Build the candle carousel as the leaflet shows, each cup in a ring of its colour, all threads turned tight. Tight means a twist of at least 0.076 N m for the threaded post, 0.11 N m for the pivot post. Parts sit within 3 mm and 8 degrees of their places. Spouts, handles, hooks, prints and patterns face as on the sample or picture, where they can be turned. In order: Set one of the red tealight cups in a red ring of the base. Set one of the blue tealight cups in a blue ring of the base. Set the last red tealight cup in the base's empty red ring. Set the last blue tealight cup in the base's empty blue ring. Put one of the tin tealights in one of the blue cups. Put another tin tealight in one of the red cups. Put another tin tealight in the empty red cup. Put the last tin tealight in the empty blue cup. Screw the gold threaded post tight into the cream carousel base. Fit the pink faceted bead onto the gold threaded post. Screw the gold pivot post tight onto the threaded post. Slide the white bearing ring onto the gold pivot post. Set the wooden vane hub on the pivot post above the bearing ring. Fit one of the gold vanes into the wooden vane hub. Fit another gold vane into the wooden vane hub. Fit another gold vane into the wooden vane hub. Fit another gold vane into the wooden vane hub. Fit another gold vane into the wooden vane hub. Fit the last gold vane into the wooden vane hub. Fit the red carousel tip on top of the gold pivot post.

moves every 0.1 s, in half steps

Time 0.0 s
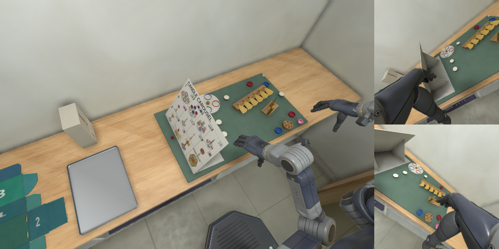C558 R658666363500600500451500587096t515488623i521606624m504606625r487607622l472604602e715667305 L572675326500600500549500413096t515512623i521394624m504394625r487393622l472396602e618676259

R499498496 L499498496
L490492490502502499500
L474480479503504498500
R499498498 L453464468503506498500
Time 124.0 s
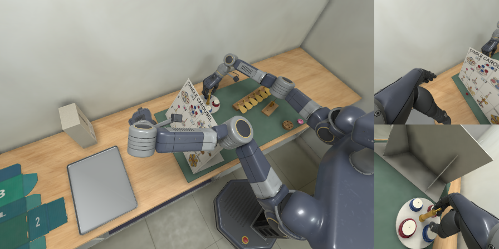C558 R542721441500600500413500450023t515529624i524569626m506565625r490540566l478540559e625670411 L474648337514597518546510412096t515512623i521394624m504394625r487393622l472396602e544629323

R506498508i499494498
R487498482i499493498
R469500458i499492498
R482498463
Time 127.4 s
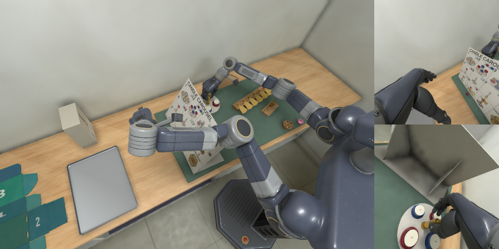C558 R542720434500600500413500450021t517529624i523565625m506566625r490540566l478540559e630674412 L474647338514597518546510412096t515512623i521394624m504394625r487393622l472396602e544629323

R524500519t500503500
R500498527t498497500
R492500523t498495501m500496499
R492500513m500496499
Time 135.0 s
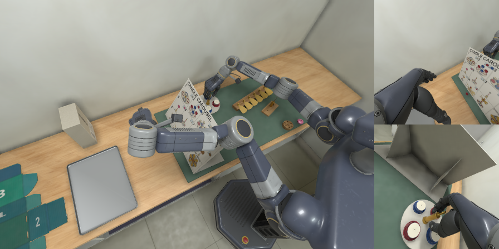C558 R544721438499600500413500450023t516529624i524566626m507568626r490540566l478540559e630672413 L474647337514597518546510412096t515512623i521394624m504394625r487393622l472396602e544629323

R492500516
R496498515
R501498514i499495499
R505498514i499494499
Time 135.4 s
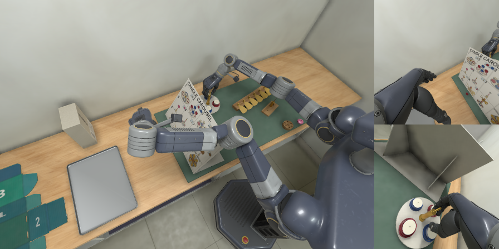C558 R542721441500600500413500450024t515528624i524570626m506565625r490540566l478540559e625670411 L474648337514597518546510412096t515512623i521394624m504394625r487393622l472396602e544629323

R504498509i499493499
R486498485i499492498
R468498461i499492498
R482498463
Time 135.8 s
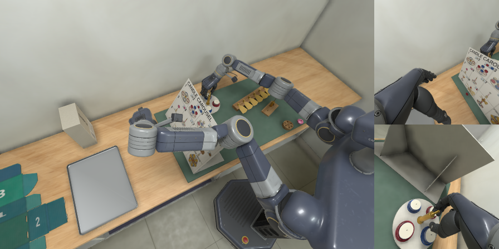C558 R539721439500600500413500451020t515528624i523563624m506565625r490540566l478540559e623670410 L474647338514597518546510412096t515512623i521394624m504394625r487393622l472396602e544629323

R507498480i500502501
R514500479
R512500476t503502500i501503501
R524498489t504504499e524506509
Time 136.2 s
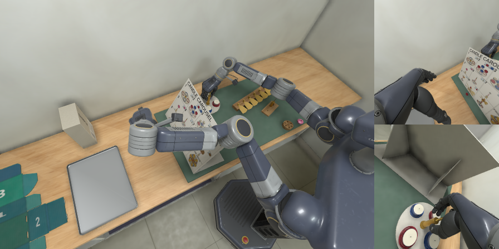C558 R541721435500600500413500451025t513525625i523564625m506565625r490540566l478540559e628673412 L474647338514597518546510412096t515512623i521394624m504394625r487393622l472396602e544629323

R536498508t503505499e528500511
R522498523t501502500
R500498527t499500500
R492500523
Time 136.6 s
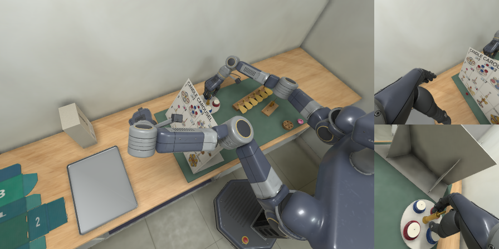C558 R544721437499600500413500450023t516529624i524565626m507569627r490540566l478540559e630672413 L474647337514597518546510412096t515512623i521394624m504394625r487393622l472396602e544629322

R492500513m499496498
R498498507i498496499m500499499
Ri498495499
R504498502
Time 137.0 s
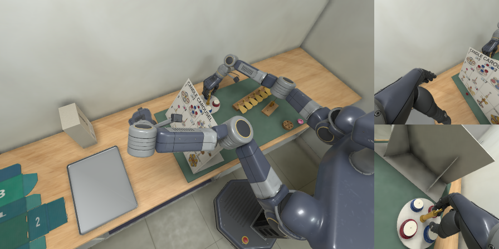C558 R543721439500600500413500450023t515529624i524569626m506565625r490540566l478540559e627671412 L474648337514597518546510412096t515512623i521394624m504394625r487393622l472396602e544629323

Ri499494498
Ri499493498m500501501
Ri499492498
Ri499492498
R504498502i499491498
hold
Ri498490498
R503496508
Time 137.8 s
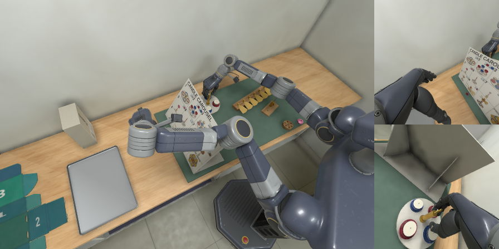C558 R542721439500600500413500450023t515529624i524568626m506566626r490540566l478540559e627671412 L474648337514597518546510412096t515512623i521394624m504394625r487393622l472396602e544629323

R504496512
R508496514i499489497
R508496511
R489498486i499489497
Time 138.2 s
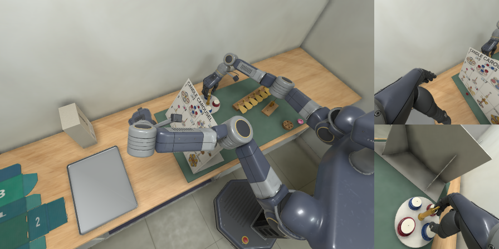C558 R542721442499600500413500451022t515529624i523566626m506566626r490540566l478540559e625670411 L474648337514597518546510412096t515512623i521394624m504394625r487393622l472396602e544629323

R471498462
R484496462
R508496477i501503501
R513500480i501507502
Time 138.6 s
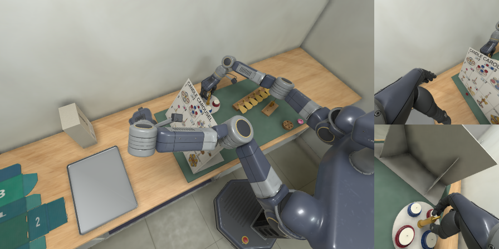C558 R540721437500600501413500451020t513526624i522557623m506566626r490540566l478540559e626672411 L474647338514597518546510412096t515512623i521394624m504394625r487393622l472396602e544629323

R510500477t503502500i501508502
R523498488t503504500
R535498506t503505500e530500510
R524500522t501502500e501492504
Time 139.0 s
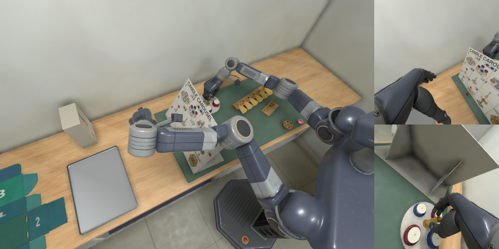C558 R544721435500600500413500450022t515529625i523565625m506566626r490540566l478540559e633674413 L474647337514597518546510412096t515512623i521394624m504394625r487393622l472396602e544629323

R500498527e472484493
R491500522t499499499m499495498e463484490
R491498514t499499500
R495498514
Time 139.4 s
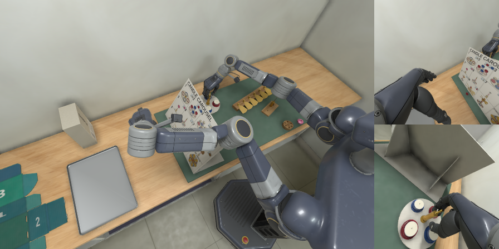C558 R543721439500600500413500450023t515529624i524569626m506565625r490540566l478540559e627671412 L474648337514597518546510412096t515512623i521394624m504394625r487393622l472396602e544629323

R501498514i499495499m501500500
R505498514
Ri499493499m500501501
R487500482
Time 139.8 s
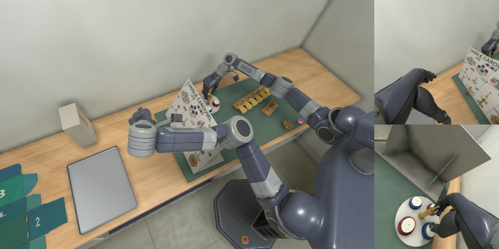C558 R542721442499600500413500451024t515528625i524569626m507565625r490540566l478540559e625669411 L474648337514597518546510412096t515512623i521394624m504394625r487393622l472396602e544629323

R468500461i500492499
R482498463i500496499
R508498477i500501500
R514498479i500503500
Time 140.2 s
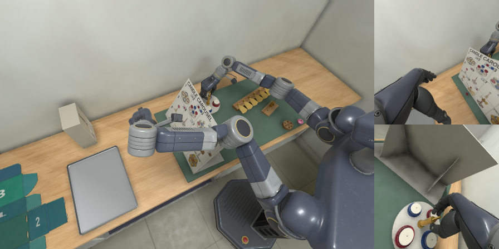C558 R539721436500600501413500451023t512526625i523562625m506566626r490540566l478540559e626671411 L474648338514597518546510412096t515512623i521394624m504394625r487393622l472396602e544629323

R510498477t503503500
R522498489t504504499
R536498505t503506499
R524498522t501502499i500501500
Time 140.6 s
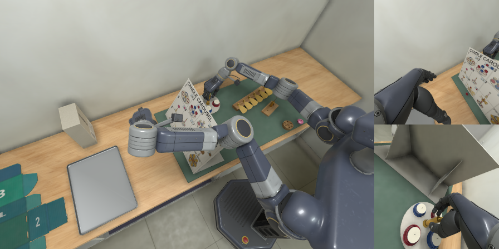C558 R544721435500600500413500451021t516529624i523565625m506566626r490540566l478540559e632674413 L474647337514597518546510412096t515512623i521394624m504394625r487393622l472396602e544629323

R500498527
R491500522t499499500m500496498
R492500513m500495498
R495498514i499496500m500498500
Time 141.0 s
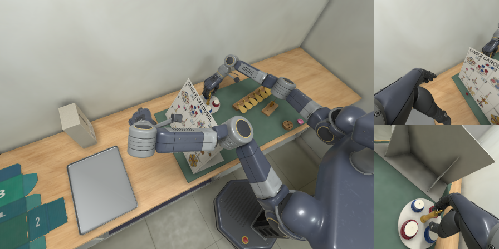C558 R543721439500600500413500450023t515529624i524569626m506565625r490540566l478540559e627672412 L474648337514597518546510412096t515512623i521394624m504394625r487393622l472396602e544629323

R501498514m500500501
R505498514i499494499m500501500
Ri500493499
R487498482i500492498
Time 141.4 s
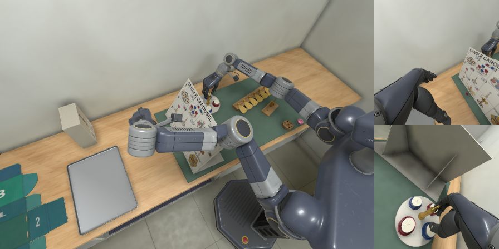C558 R543721442499600500413499451023t515529624i524569626m506565625r490540566l478540559e625670411 L474648337514597518546510412096t515512623i521394624m504394625r487393622l472396602e544629323

R467500460i500492498
R481498462i499495498
R509498478i500502500e522504509
R516500481i500503501
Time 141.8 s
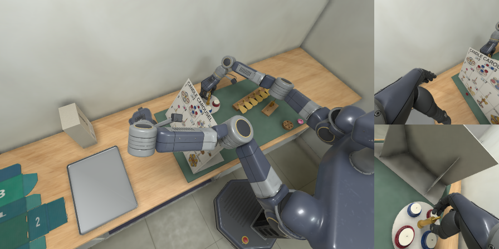C558 R540721436500600501413500451022t512526624i523562624m506565625r490540566l478540559e626671411 L474648338514597518546510412096t515512623i521394624m504394625r487393622l472396602e544629323

R510498477t504503500i500504501
R523498488t504504500i500502501
R537498502t503506499
R529498508t501502499
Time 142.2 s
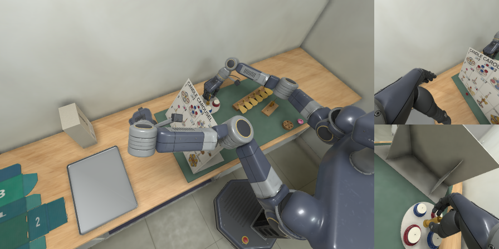C558 R544721435500600500413500450022t516529624i523565626m506566625r490540566l478540559e633674413 L474647337514597518546510412096t515512623i521394624m504394625r487393622l472396602e544629323

R512498503t499500500
hold
Rm500496499
Rm500495499
Rm500494499
hold
Rm500493498
